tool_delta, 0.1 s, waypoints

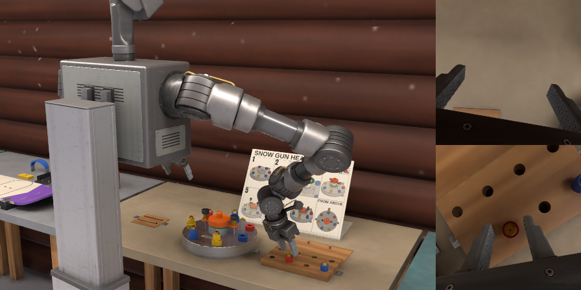R 227 728 1568, 34 90 26, 61 0 -79, 40. L -162 615 2050, 29 88 37, 79 0 -62, 110. Base. Camera 788, 0 23 97, 100 1 0

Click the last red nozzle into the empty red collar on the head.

R490500520500500499500 L500500501500500501500 B500500501
